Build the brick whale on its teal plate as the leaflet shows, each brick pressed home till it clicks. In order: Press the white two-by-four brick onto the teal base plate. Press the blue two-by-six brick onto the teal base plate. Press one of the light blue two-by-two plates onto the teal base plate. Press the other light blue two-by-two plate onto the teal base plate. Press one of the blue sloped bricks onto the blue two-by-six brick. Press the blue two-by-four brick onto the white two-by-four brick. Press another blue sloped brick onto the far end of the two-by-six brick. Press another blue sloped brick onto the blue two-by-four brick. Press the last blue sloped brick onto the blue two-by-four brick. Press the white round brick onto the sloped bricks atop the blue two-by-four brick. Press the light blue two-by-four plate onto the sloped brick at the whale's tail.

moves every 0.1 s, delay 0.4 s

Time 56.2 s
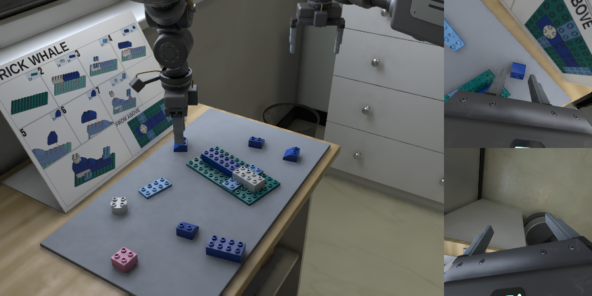C535 R562630559500600500600500498110e612584500 L473649481501600500499500600046e471542432

L501518500
L500515500
L500509500
L500505499
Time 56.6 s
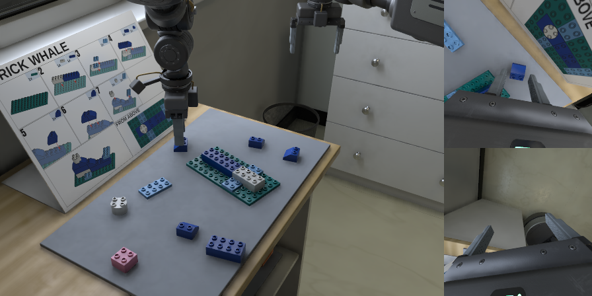C535 R562630559500600500600500498110e612584500 L473650481500600500498500600046e472542432

hold
hold
hold
L500500500500500500460
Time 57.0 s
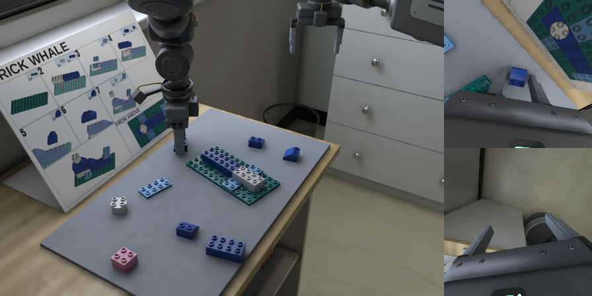C535 R562630559500600500600500498110e612584500 L473656481500600500498500600046e475547433

L500500500500500500460
L500500500500500500460
hold
hold
hold
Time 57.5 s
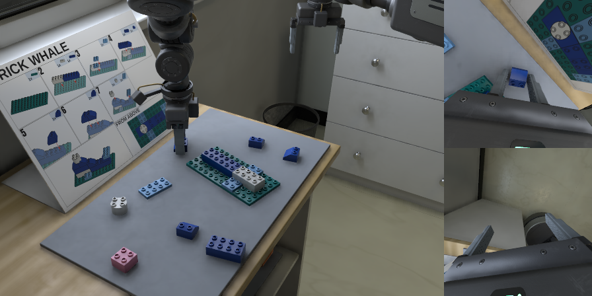C535 R562630559500600500600500498110e612584500 L473656480500600500498500600033e475547433

L501492500500501500500
L503483498500504500500
L509472493500512500500
L518467485500521500500
L528472475500527500500
L535484468500529500500e485483485
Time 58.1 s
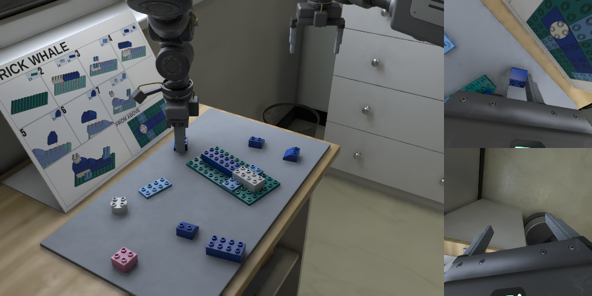C535 R562630559500600500600500498110e612584500 L474654481500600500499500600031e474546433

L540493464499529500500e490490488
L541498464499529500500e494496492
L539502467499527499500e498502495
L535505470500524499500e500505497
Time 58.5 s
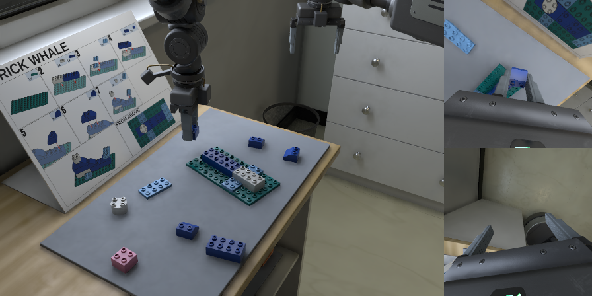C535 R562630559500600500600500498110e612584500 L481643473500600500528500596031e467538428

R500500500 L525508478500517500500
L516511486500510500500
L507510494
L503508497
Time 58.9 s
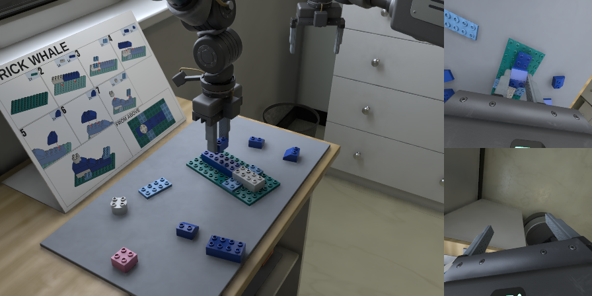C535 R562630559500600500600500498110e612584500 L497643460500600500562500578031e464535424

L500504500
L500502500
hold
hold
